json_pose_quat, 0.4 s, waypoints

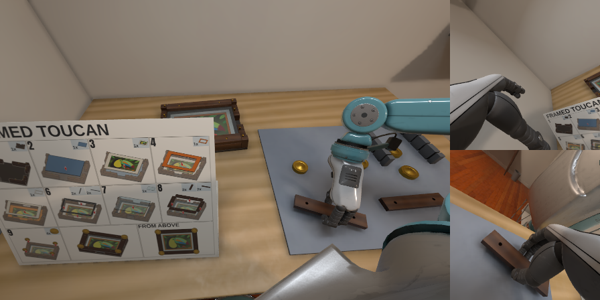R 223 -338 37, -1 0 -100, -69 72 1, 27, tips 15 24 124, 23 67 125, 6 66 125. L 387 190 483, 31 0 -95, -95 0 -31, 96, tips 15 12 123, 21 -106 124, 4 -106 125. Base. Head -28 49. Camera 180 -37 458, 58 -31 -75, -47 -88 0
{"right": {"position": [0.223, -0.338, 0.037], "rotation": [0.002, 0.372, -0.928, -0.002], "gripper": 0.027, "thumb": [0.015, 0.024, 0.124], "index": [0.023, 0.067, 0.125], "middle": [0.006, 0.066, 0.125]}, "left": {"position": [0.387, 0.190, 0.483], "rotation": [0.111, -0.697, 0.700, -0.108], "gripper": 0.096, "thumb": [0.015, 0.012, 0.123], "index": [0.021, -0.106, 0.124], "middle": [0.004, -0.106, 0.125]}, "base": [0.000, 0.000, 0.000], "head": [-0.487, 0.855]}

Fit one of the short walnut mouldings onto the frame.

{"right": {"position": [0.278, -0.335, 0.087], "rotation": [0.006, 0.281, -0.960, -0.003], "gripper": 0.012, "thumb": [0.016, 0.040, 0.120], "index": [0.022, 0.059, 0.123], "middle": [0.006, 0.058, 0.122]}}
